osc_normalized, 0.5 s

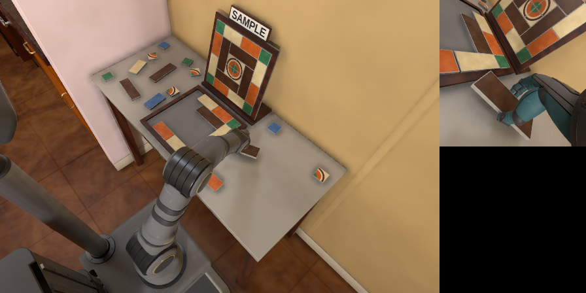R 538 145 45, 2 -1 -100, 90 43 1, 43, tips 13 11 105, 18 67 105, 3 67 105. Base. Camera 60 -252 960, 38 41 -83, 74 -67 1

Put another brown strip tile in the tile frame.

[-0.142, 0.298, 0.018, -0.011, -0.018, 0.543, 0.30, -0.010, 0.000, -0.005, 0.000, 0.000, 0.000, 0.000, 0.000, 0.000, 0.000, 0.000, 0.000]
